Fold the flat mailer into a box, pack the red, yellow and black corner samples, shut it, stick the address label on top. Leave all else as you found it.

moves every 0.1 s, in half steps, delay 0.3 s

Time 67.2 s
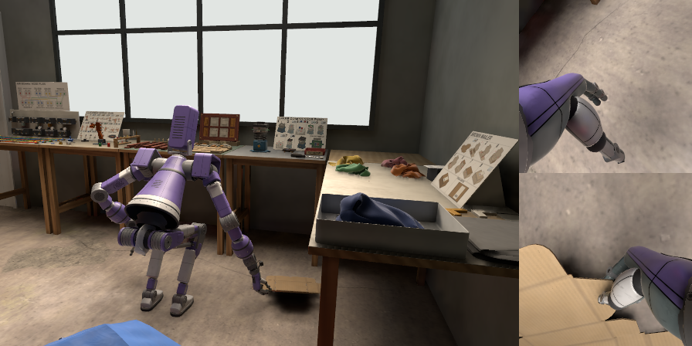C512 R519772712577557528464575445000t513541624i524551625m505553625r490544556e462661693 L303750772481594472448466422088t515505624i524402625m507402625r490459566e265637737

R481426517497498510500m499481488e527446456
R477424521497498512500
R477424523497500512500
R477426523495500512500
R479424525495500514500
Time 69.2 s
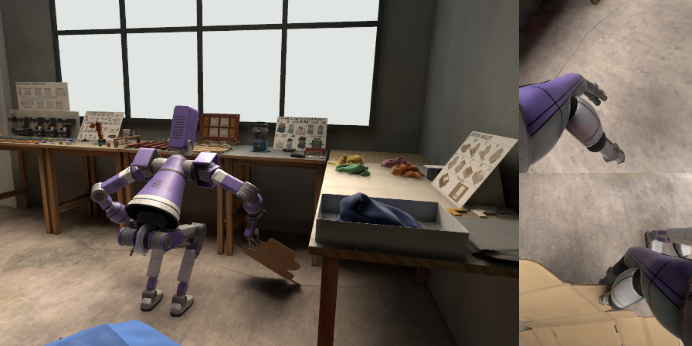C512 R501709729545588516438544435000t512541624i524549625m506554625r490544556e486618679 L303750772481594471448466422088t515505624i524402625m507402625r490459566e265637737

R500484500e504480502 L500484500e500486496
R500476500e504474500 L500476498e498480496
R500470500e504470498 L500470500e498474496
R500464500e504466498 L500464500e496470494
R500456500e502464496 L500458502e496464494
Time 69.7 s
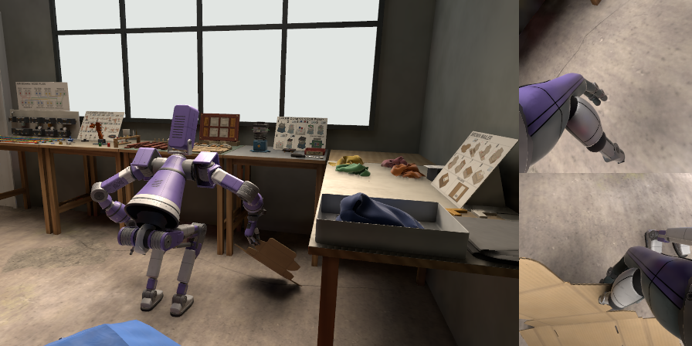C512 R501706729545588516438544435000t513541624i523549625m506554625r490544556e487614679 L303747772481594471448466422088t515505624i524402625m507402625r490459566e265635736

R500450500e500460492 L500450500e494456494
R500444500e502454492 L500444500e494450496
R500444502e504450496 L500444500e494450494
R500452500e504454498 L500452502e498456494
R500456500502500500500e504454498 L500454502502500500500e500458494
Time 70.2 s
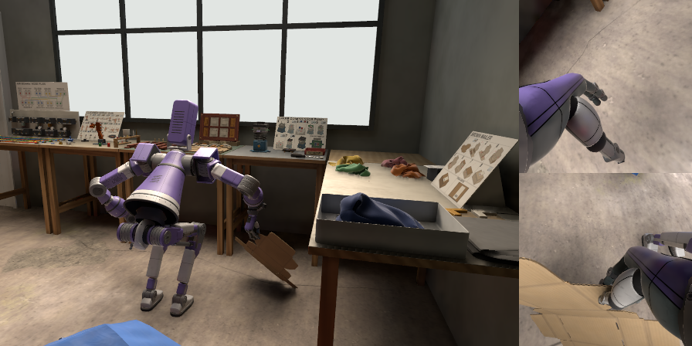C512 R501695728545588516438544435000t513540624i523549625m506554625r490544556e487605677 L303736772481594472448466422088t515505624i524402625m507402625r490459566e263624735

R500452500t510542474m498480487e504450498 L500452502e498456494
R500454500e506454500 L500456500e500460496
R500456502e506456502 L500458500e500460496
R500454502e506454502 L500454502e500458496
R500456500e506454502 L500456502e500460496
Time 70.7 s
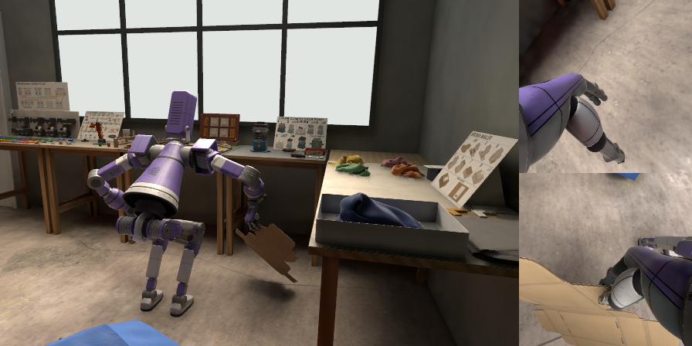C512 R501682728545587517438545436000t513540624i523550625m506553624r490544556e488592677 L303723772481594473448467421088t515505624i524402625m507402625r490459566e263613733

R500458500e504456502 L500458500e500462496
R500460500e504458502 L500460498e502464496
R500458500e504456502 L500460500e502462496
R500460500e506454504 L500460502e502462496
R500460502e506456504 L500460502e502462496
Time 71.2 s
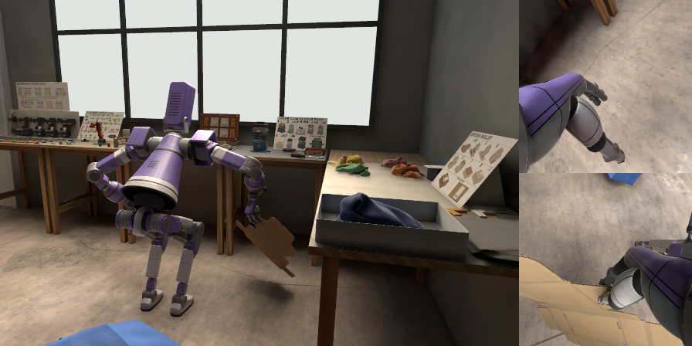C512 R501671729545587517438545436000t513540624i523550625m506553624r490544556e490581677 L303712773481594472448466421088t515505624i524402625m507402625r490459566e263603732

R500456500e504456500 L500456500e500458496
R500454500e504454500 L500456500e500458496
R502456500e504454502 L500456500e500460496
R502458502e504454502 L500458500e500460496
R500458500e504456502 L500458500e500460498
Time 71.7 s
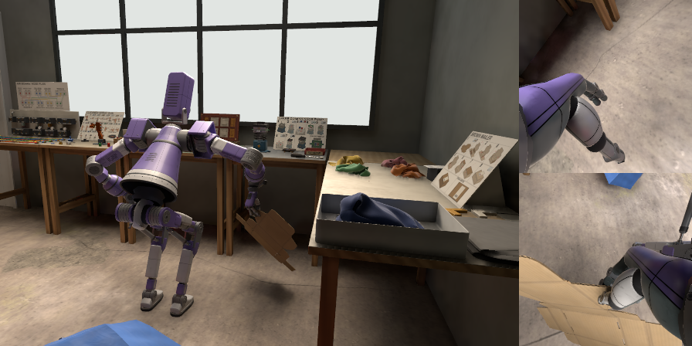C512 R501660729545587517438545436000t513540624i523550625m506553624r490544556e491569678 L303702773481594472448466421088t515505624i524402625m507402625r490459566e263593731

R498458500e502456502 L500458500e500460498
R500456500e502456500 L500456500e500460498
R500456500e502456502 L500456500e500460496
R500458500e502456502 L500458500e500460498
R500458500e502456502 L500458500e500460498
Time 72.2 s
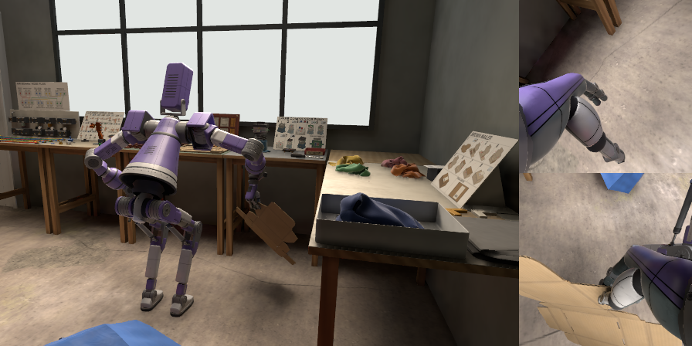C512 R501650729545587517438545436000t513540624i523550625m506553624r490544556e492558678 L303691773481594472448466421088t515505624i524402625m507402625r490459566e263582730

R500454500t510543474m498481489e502456500 L500456500e498458498
R500456500e502456500 L500456500e498460496
R500460500e502460500 L500460500e500464498
R500460500e500462500 L500460500e500462498
R500454500e500460498 L500456498e498458498
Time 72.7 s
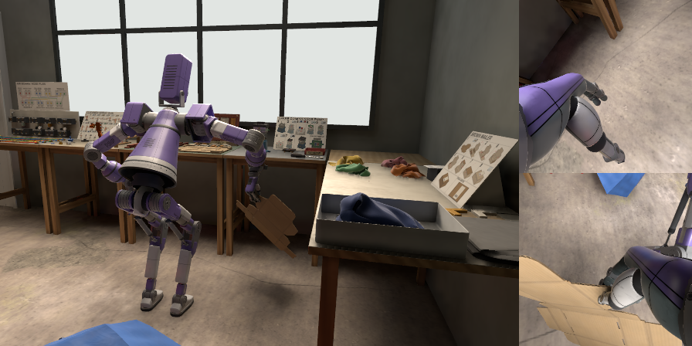C512 R501638729545587517438545436000t513540624i523550625m507553624r490544556e492546678 L303680773481594473448466421088t515505624i524402625m507402625r490459566e263572730

R500454500e500458500 L500456500e498458498
R500456500e502458500 L500456500e498460498
R500458500e502460500 L500458500e500460498
R500458500e500460500 L500458500e500460498
R500454500e502456500 L500456500e500458498
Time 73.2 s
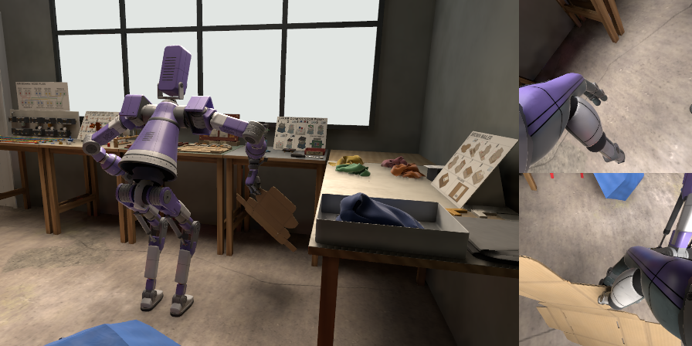C512 R501627729545587517438545436000t514540624i523550625m507553624r490544556e493536678 L304669773481594473448467421088t515505624i524402625m507402625r490459566e262562729

R500454500e502454502 L500454500e498458498
R500456500t511543473i495481490m498480488e502456502 L500456500e498458498
R500462500e502458504 L500462498e502462498
R500466500e504456508 L500466498498500500500e506466498
R500472500e505458510 L500472498e506470498
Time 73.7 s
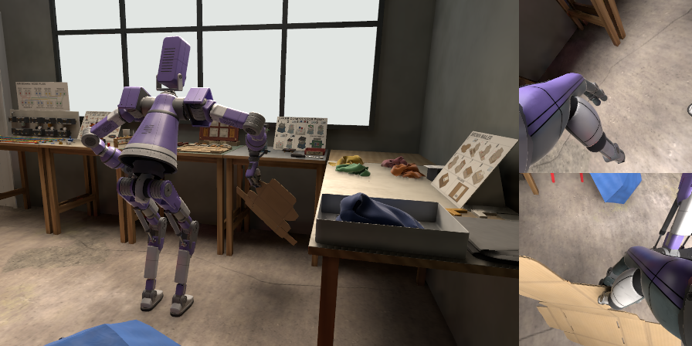C512 R501616729545587517438545436000t514540624i523550625m507553624r490544556e493525678 L304657773481594473448467421088t515505624i524402625m507402625r490459566e262551728

R500478498498500500500m499482489e502470508 L498480498e504478498
R500486498e502484504 L500488498e502488498
Re502490504 L500494498
R498498500
L500498500
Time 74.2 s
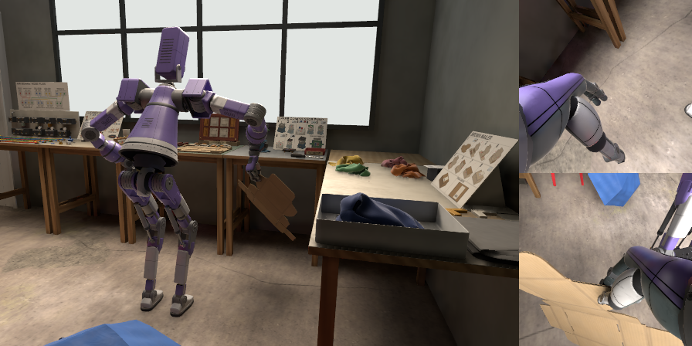C512 R501609729545588516438544435000t514540625i523550625m506553624r490544556e494516680 L303650772481594472448466422088t515505624i524402625m507402625r490459566e263545728

hold
hold
hold
R502492502e500492500 L500492502e500494500
R502478504502500498500e502474502 L500478506e500482498
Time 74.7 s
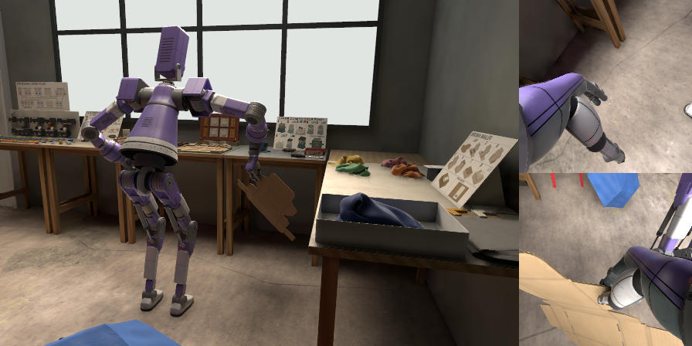C512 R501609728545588516438544435000t514540625i523550625m506553624r490544556e494515680 L303650772481594472448466422088t515505624i524402625m507402625r490459566e263544727

R502460504e504454506 L502460508502500500500e500468496
R500446504502500500500e506436508 L502448508e498456496
R500442504e509422514 L502442506502500500500e498452496
R500446502502500500500e509422518 L500448504e500454496
R500452502e500448502 L500452502e502458494
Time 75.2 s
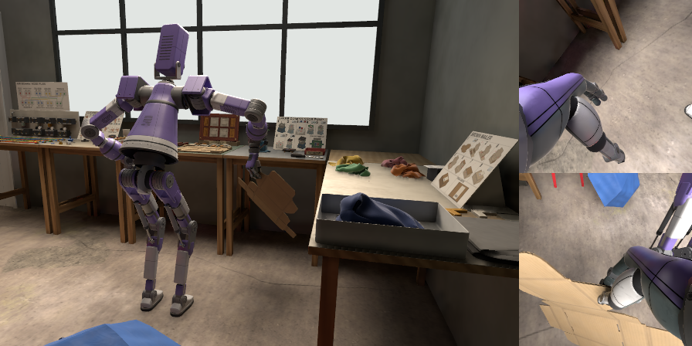C512 R501603729546587517438545436000t514540625i523550625m506553624r490544556e495507681 L304644773481594472448466421088t515505624i524402625m507402625r490459566e263539727

R500456500e493476484 L500458502500500500500e504462494
R500458500e489486481 L500458500e504462494
R500456500e489484481 L500456500e504460494
R500460498e487488483 L500460498e504462492
R498466496e485492483 L498466494e505466490
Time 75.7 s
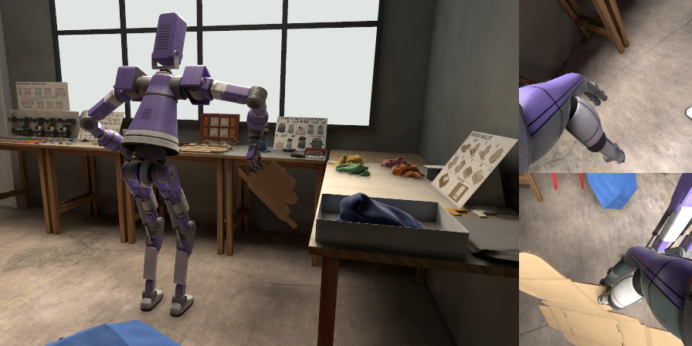C512 R501590730546587518438546436000t514540625i523550625m506553624r490544556e495495680 L304631774481594473448467421088t515505624i524402625m507402625r490459566e263528726

R498478494498500500500e483504485 L497480488496500500500e511474489
R498494492496500500500e490506495 L497494486
hold
Rt510544473i495482491 L498504494
hold
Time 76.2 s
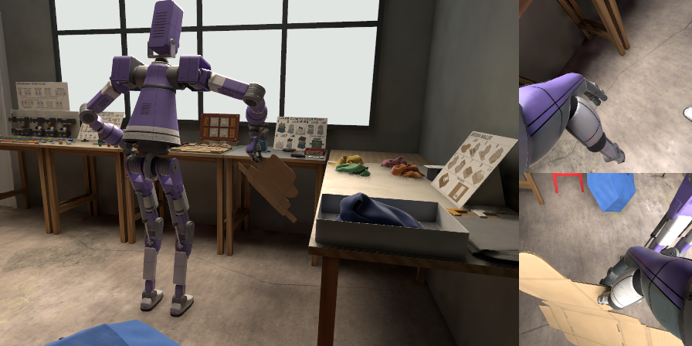C512 R501582729545587518438545436000t514540625i523550625m506553624r490544556e491494676 L304623773481594472448466422088t515505624i524402625m507402625r490459566e265520723

L500498504500500500500
R498496504500504502500i494484492
R497486516502514508500 L500498502
R494474526503526514500
R492468533503532516500i495481490
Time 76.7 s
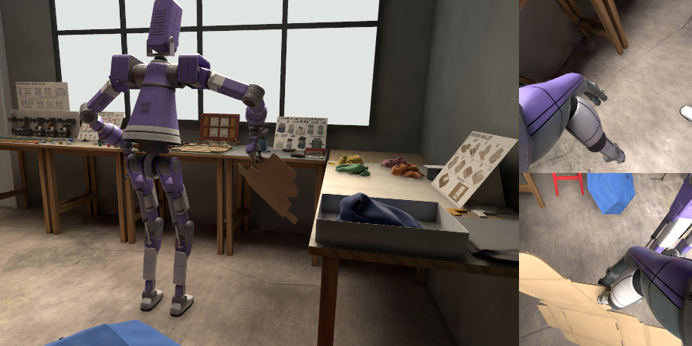C512 R501582728545588516438544435000t515540625i525550625m506553624r490544556e491494677 L303624772481594471448466422088t515505624i524402625m507402625r490459566e265521723

R492468533503534518500
R492470533503534518500
R492470533505534516500
R490470533505534516500
R488468533503534516500
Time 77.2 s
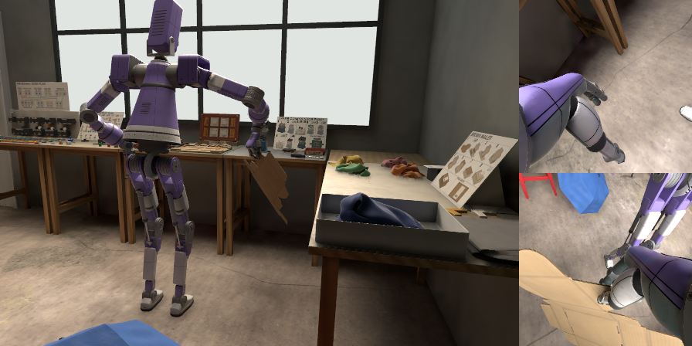C512 R499576735537593508419536454000t514540625i524551625m506553624r490544556e491497680 L303624772481594471448466422088t515505624i524402625m507402625r490459566e265521723

R488468533503536514500
R490470533505536514500
R488472533505536512500
R488470535505536512500
R486470533505536510500
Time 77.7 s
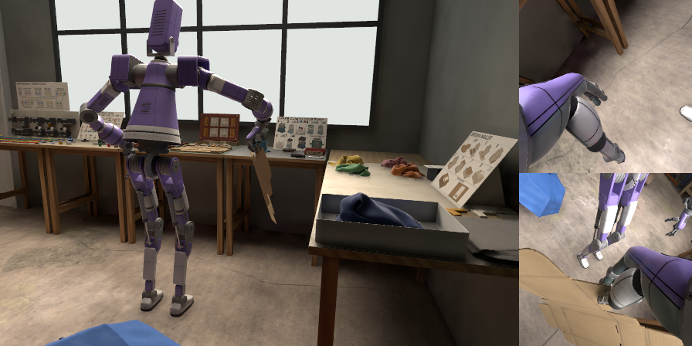C512 R495569743525597501405525483000t515540625i524551625m506553624r490544556e490499682 L303624772481594471448466422088t515505624i524402625m507402625r490459566e265521723

R486470533505536510500i494482491
R484470531504536508500
R486472531504536508500
R484472529504536508500i494483492
R484474529506536508500
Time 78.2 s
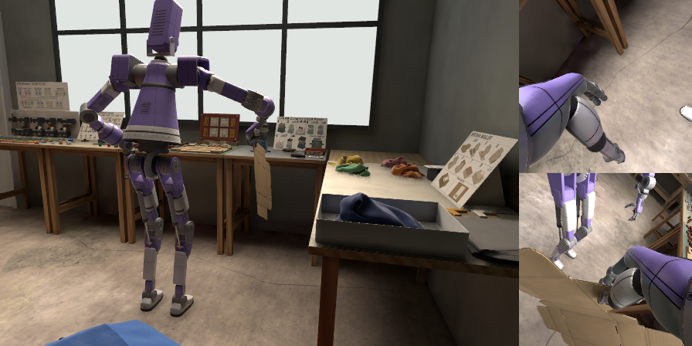C512 R492561751515599498402515515000t515540625i525550625m506553624r490544556e490500683 L303624772481594471448466422088t515505624i524402625m507402625r490459566e265521723

R484474529506538506500
R484474527504538506500i495479490m499482490
R486476527504536506500
R486476527504538506500
R484476527504538504500
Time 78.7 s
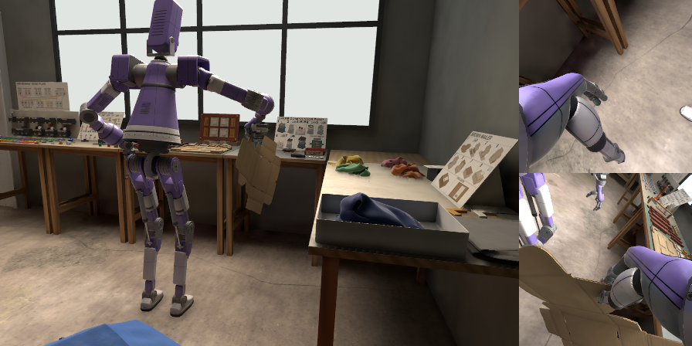C512 R487555759509600498412509547000t515541624i523552626m506553624r490544556e490499680 L303624772481594471448466422088t515505624i524402625m507402625r490459566e265521723

R484476527504538504500e503484490
R484478527504536504500
R483478525504536504500
R483480525502538504500
R483480525502538504500t508543473m500483489
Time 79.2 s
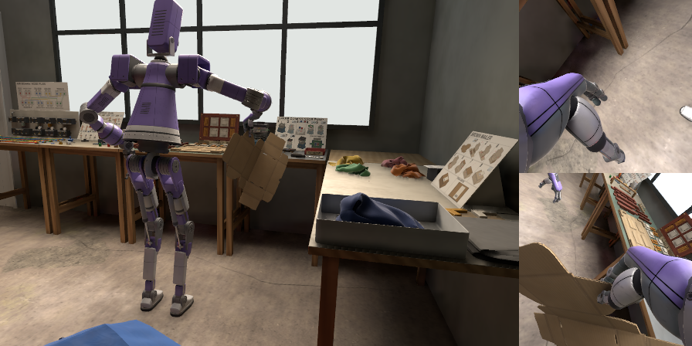C512 R483549766504600499432503573000t515541624i524552626m505552624r490544556e491496678 L303623772481594471448466422088t515505624i524402625m507402625r490459566e265520723

R484480527502538504500
R484482527502538504500
R486482527500538504500m500484490
R485484525498538502500
R487486521496538502500
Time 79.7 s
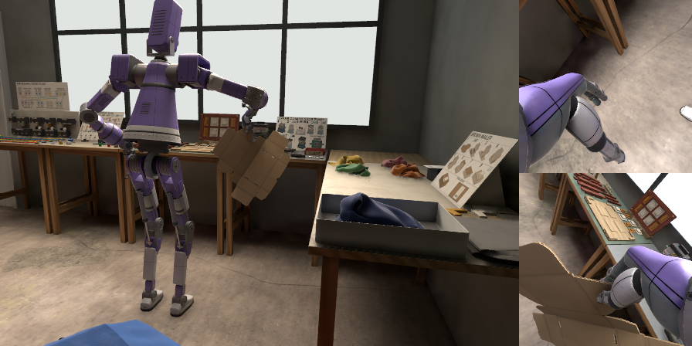C512 R479544772501600500460500592000t515541624i524552626m505552624r490544556e491494678 L303624772481594471448466422088t515505624i524402625m507402625r490459566e265521723

R487488521496538502500
R487488521496538502500
R487488519496538502500
R489488519494538500500
R489488519494538500500
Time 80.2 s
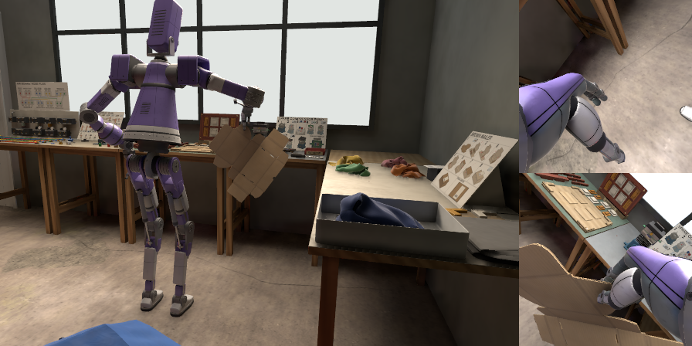C512 R475540778498600498493502600000t515541624i524552626m506553624r490544556e491497683 L303623772481594471448466422088t515505624i524402625m507402625r490459566e265521723

R489488519494536502500
R491490517492536502500t507542474m499483490
R491490517492538502500
R491490519492538500500
R489490519490536503500
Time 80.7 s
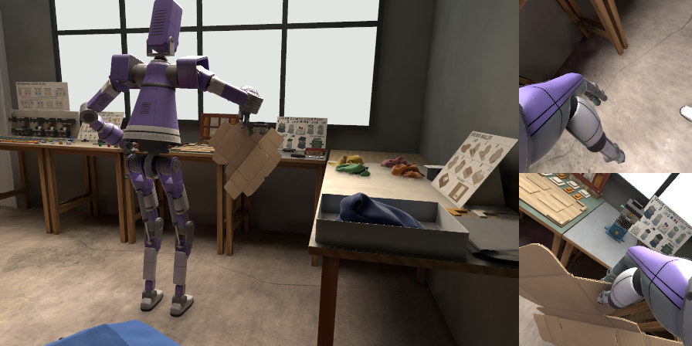C512 R472537783495600494526507596000t515541624i524552626m506553624r490544556e489504692 L303623772481594471448466422088t515505624i524402625m507402625r490459566e265521723

R489492519490536503500
R489492519488536503500
R489492521488536505500
R489490523488534505500
R489492523488534507500e483494557
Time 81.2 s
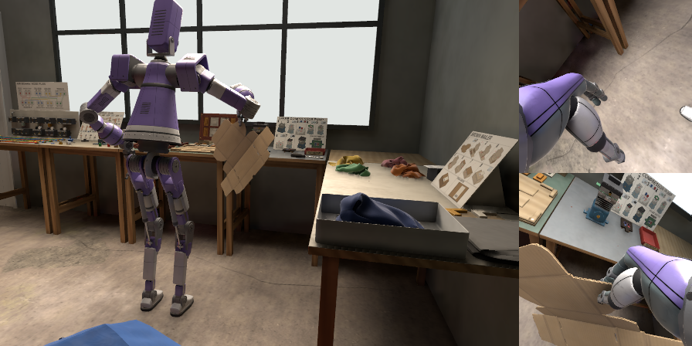C512 R470535787490599489555515582000t515541624i524552626m506553624r490544556e484510707 L303623772481594471448466422088t515505624i524402625m507402625r490459566e265521723

R489492523487534511500e489484555
R489492523487532513500e493478549
R489494521487530517500e492478543
R491494521487530519500e494476536
R493496518487530521500e496478530
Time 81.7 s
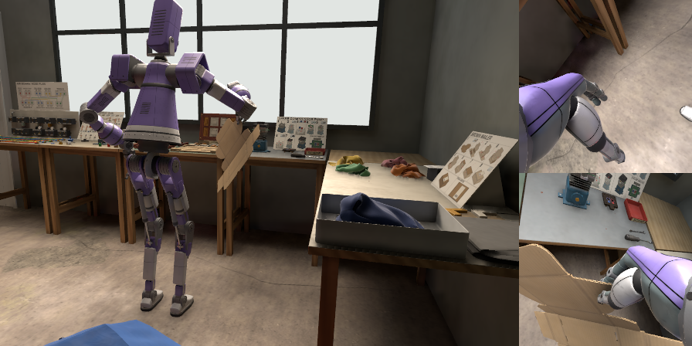C512 R467533793478596483576528559000t515541624i524552626m506553624r490544556e480508721 L303624772481594471448466422088t515505624i524402625m507402625r490459566e265521723

R493498516489528523500e498478526
R495496516489528525500e499480520
R495498514490526527500e499480516
R497498512492524529500e501482512
R499498510494520526500e504484506
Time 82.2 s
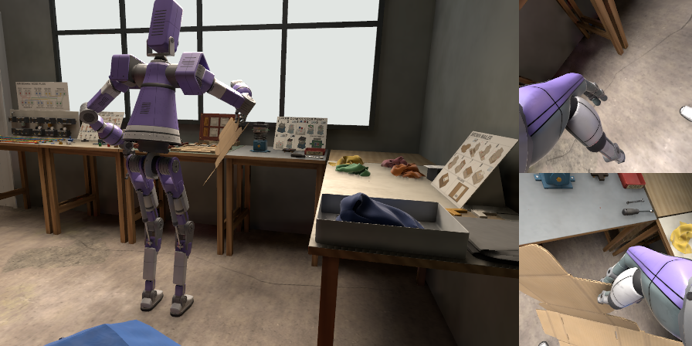C512 R463532797456588481581547534000t515541624i524552626m506553624r490544556e479503729 L303623772481594471448466422088t515505624i524402625m507402625r490459566e265521723

R500500504495512516500e504490502
hold
hold
hold
R502502502499506514500e504496498
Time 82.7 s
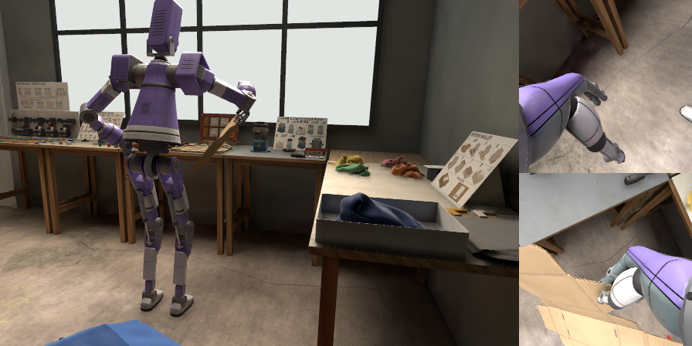C512 R462531800437577485575564517000t514541624i524551626m506553624r490544556e479499731 L303623772481594471448466422088t515505624i524402625m507402625r490459566e265521723

R502502502496512528500e508492494
R506504500496514534500e511490489
R506504500498512536500e511492485
R506504498502510538500
R504506498504508538500
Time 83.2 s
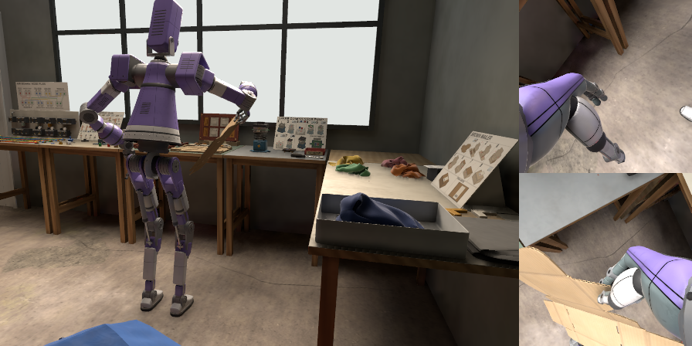C512 R462531800428568487567573512000t514541624i524551626m506553624r490544556e481498729 L303624772481594471448466422088t515505624i524402625m507402625r490459566e265521723

R506508496504508538500
R506508496506506538500
R506510494508504538500
R506510494508502538500
R506510494510500537500
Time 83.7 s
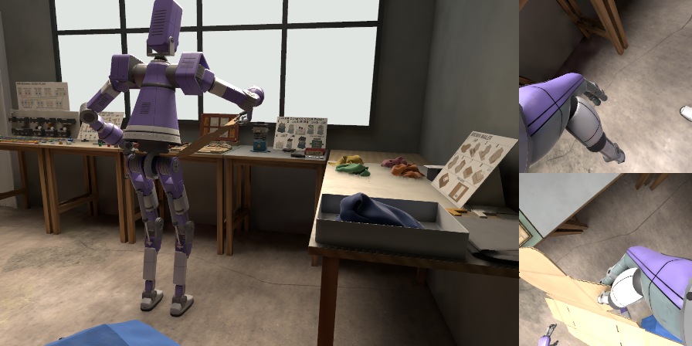C512 R462532800409542495541591510000t514541624i524551626m506553624r490544556e481501726 L303623772481594471448466422088t515505624i524402625m507402625r490459566e265521723

R506510494512498535500
R504506498507498522500
R502504498503500510500
hold
hold
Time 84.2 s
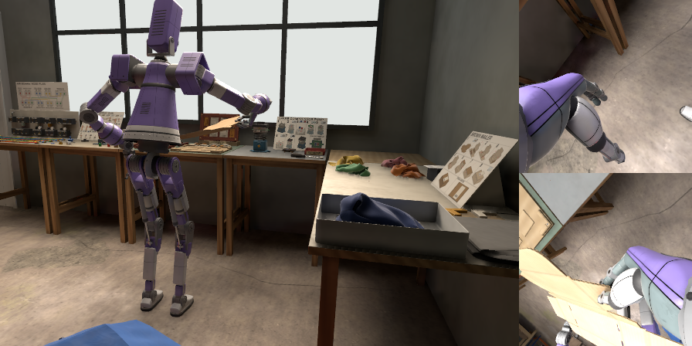C512 R464533798401512498511598518000t514541624i524551626m506553624r490544556e480505725 L303623772481594471448466422088t515505624i524402625m507402625r490459566e265521723

hold
B500499498
B501497496
B503494492
B504491489
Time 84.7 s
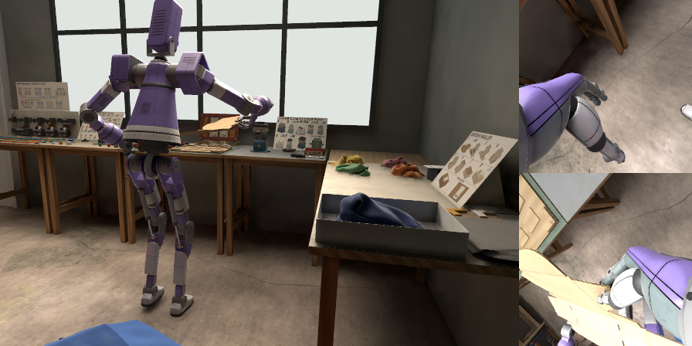C512 R464533798401510498510598519000t514541624i524551626m506553624r490544556e480505725 L303623772481594471448466422088t515505624i524402625m507402625r490459566e265521723

R502500502 B504488486
B505485483
B506483479
B507480476
B508478473
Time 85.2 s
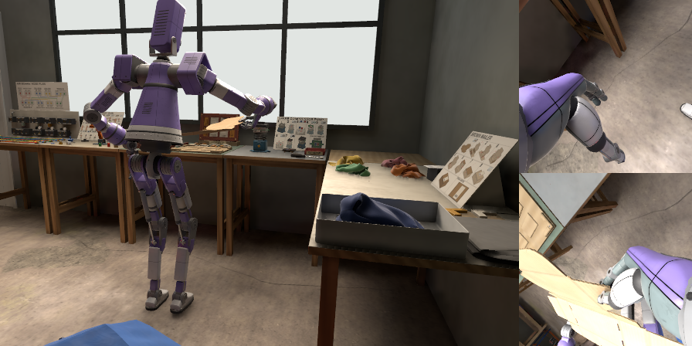C512 R472533796401510502511598518000t514541624i524551626m506553624r490544556e486505721 L310624775480594472445466424088t515505624i524402625m507402625r490459566e271521728

B509476471
B509474468
Rt507542474i495481490 B510471465
B511469462
B511468461
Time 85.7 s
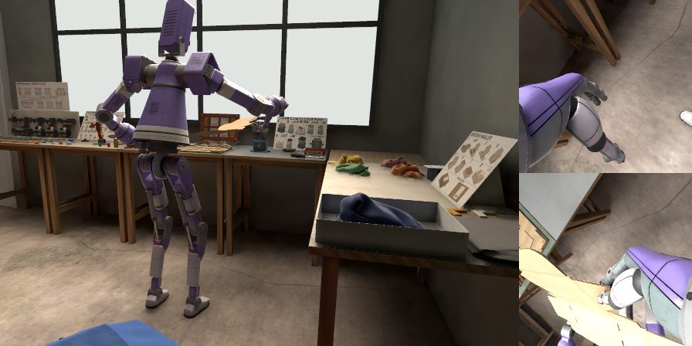C512 R492533787401510511512598517000t514541624i524551626m506553624r490544556e500505710 L329623781477594474438466429088t515505624i524402625m507402625r490459566e287521739

B512466458
B512464456
B513462454
B513461453
B514460451
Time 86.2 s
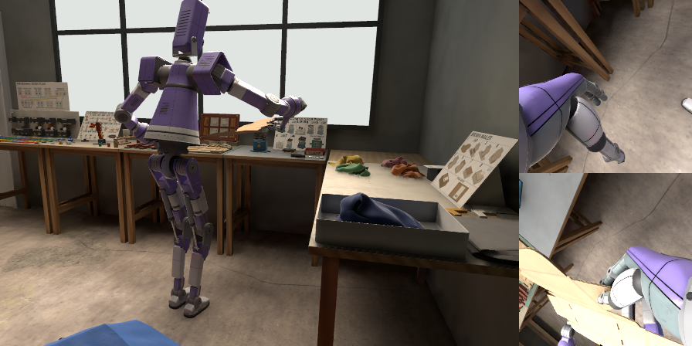C512 R520533770404510525514598515000t514541624i523551626m506553624r490544556e518505693 L358624787474594477429466438088t515505624i524402625m507402625r490459566e311521752

B514459450
B514458450
B514457448
B514457447
B514457447
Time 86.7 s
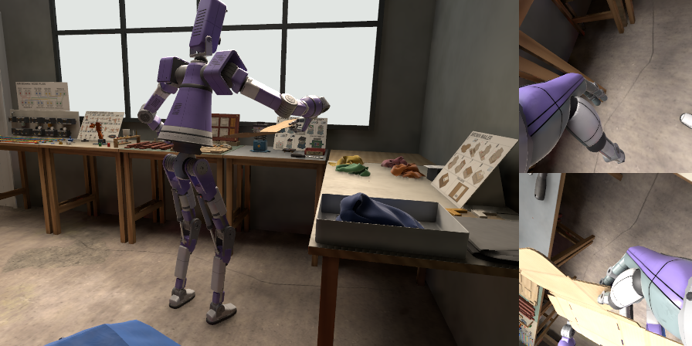C512 R552533744409510541517598513000t514541624i523551626m506553624r490544556e537505668 L395624789470594482420465451088t515505624i524402625m507402625r490459566e343521762

B515456448
B515457448
B514457448
B514458449
B514459450
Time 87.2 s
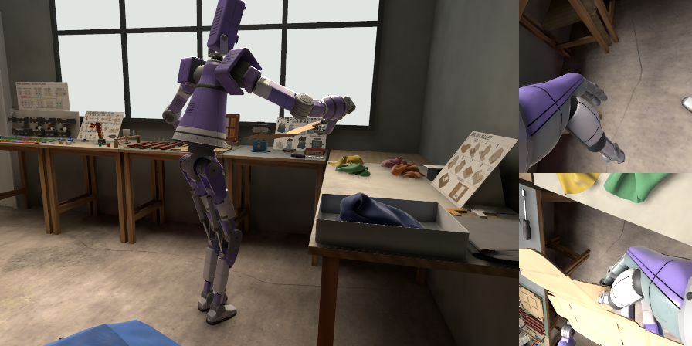C512 R580533710418510557519598509000t514541624i523551626m506553624r490544556e552505638 L435624783468594488412466467088t515505624i524402625m507402625r490459566e379521767

B514459449
B513459450
B513460452
B513461453
B513464456
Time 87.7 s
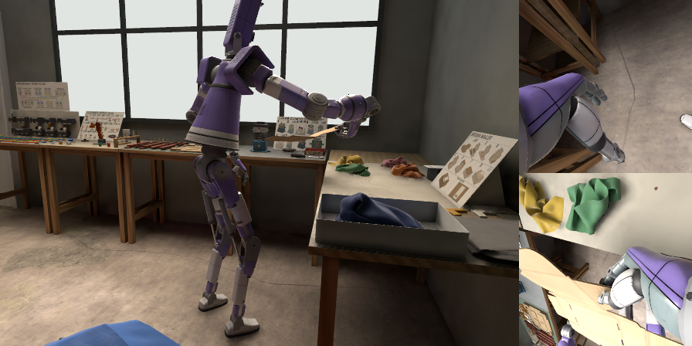C512 R602533673430510571520598506000t514541624i523551626m506553624r490544556e560505607 L472624771466594494408465484088t515505624i524402625m507402625r490459566e414521765

B512465458
B511467460
B511468460
B511471464
B510472466
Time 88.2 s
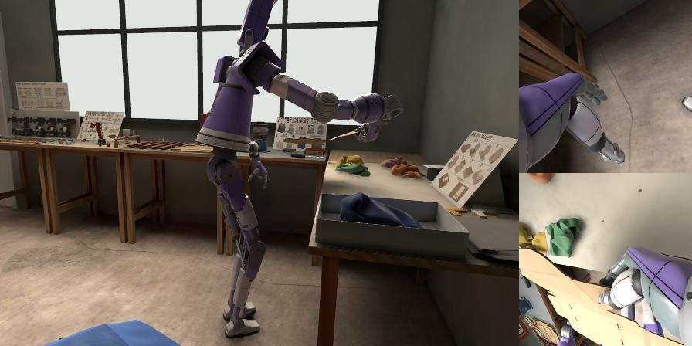C512 R615533637443510581521598502000t514541624i523551626m506553624r490544556e563505579 L503624754465594500406465499088t515505624i524402625m507402625r490459566e443521758

B509474469
B508477472
B508479475
B507482477
B506484480
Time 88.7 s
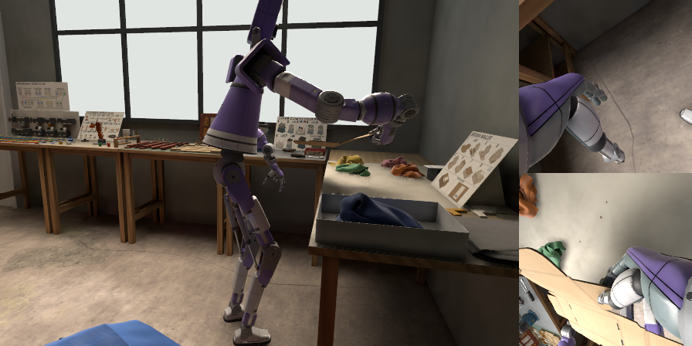C512 R621533608453510588521598500000t514541624i523551626m506553624r490544556e562505558 L524623738466594504407465511088t515505624i524402625m507402625r490459566e465521750

B505487483
B504489487
B503492490
B502494493
hold
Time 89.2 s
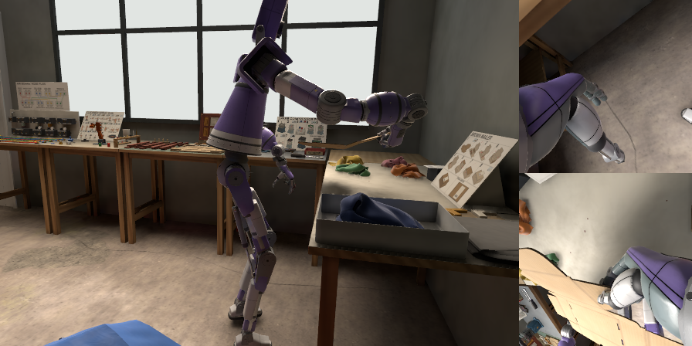C512 R623533591459510591521598498000t514541624i523551626m506553624r490544556e561505547 L536623728466594507408465517088t515505624i524402625m507402625r490459566e476521744

hold
hold
R498526506 L505462514498502494500
R498554508 L511424523497504490500
R496570508500500498500 L520406527497504488500
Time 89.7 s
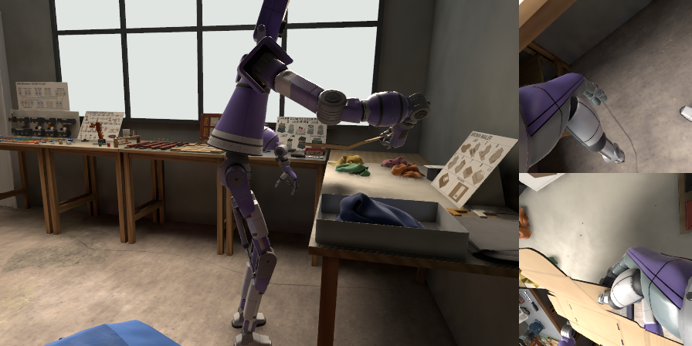C512 R623533587461510591521598498000t514541624i523551626m506553624r490544556e561505545 L538623726466594507408466519088t515505624i524402625m507402625r490459566e478521743

R498570508 L523404521497502488500
R498568508500502496500 L527406512497502486500
R498568508500504496500 L528404506495500486500
R498568504498504496500 L534408498495498486500
R498566502498502496500 L540408494497494486500
